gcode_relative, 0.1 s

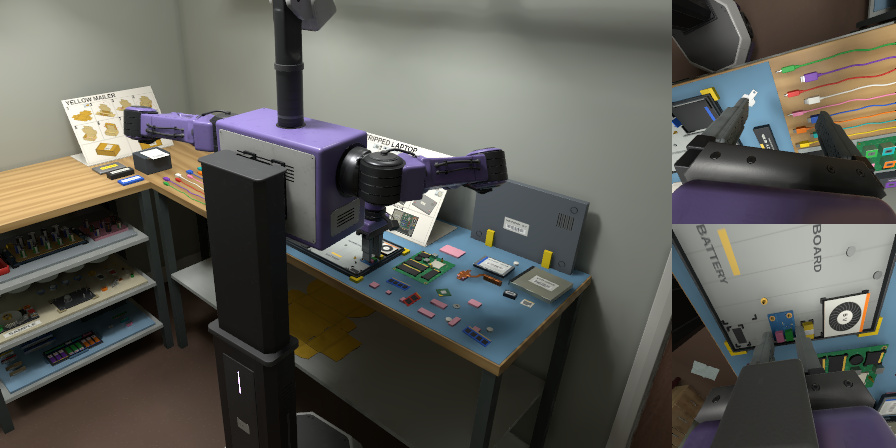R 318 -62 43, 0 0 -100, 100 -9 0, 33. L 301 420 131, 0 0 -100, 50 87 0, 94. Base. Camera -841 -836 840, 70 55 -45, 62 -78 1

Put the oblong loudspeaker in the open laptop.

T1 G91 G1 X-0.2 Y0.2 Z0.7
